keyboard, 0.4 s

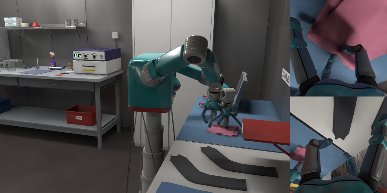R 339 470 1296, 0 100 0, -93 -1 38, 44, tips 0 -29 123, 96 0 109, 0 28 123, -96 0 109. L 510 614 1615, 1 100 0, -47 1 -88, 19, tips 0 18 122, 96 0 108, 0 -14 125, -96 0 108. Base. Camera 628, 0 25 97, 100 1 0

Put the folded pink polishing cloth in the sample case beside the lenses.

L> a2 s3 x15 middle 0 4 1
